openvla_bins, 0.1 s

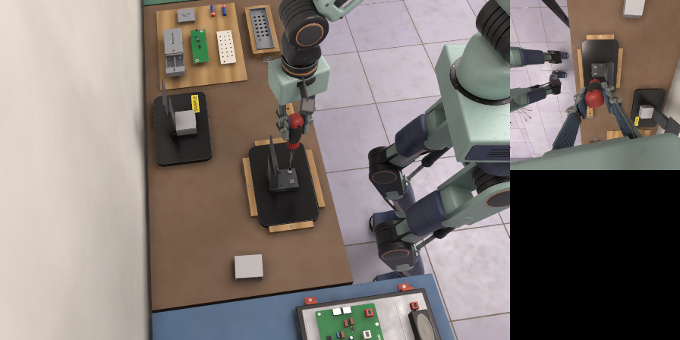R 81 -88 998, 2 52 86, -93 33 -18, 31. Base. Camera 1809, -2 -52 -85

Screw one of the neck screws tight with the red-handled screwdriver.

128 129 130 128 128 127 0 128 128 128
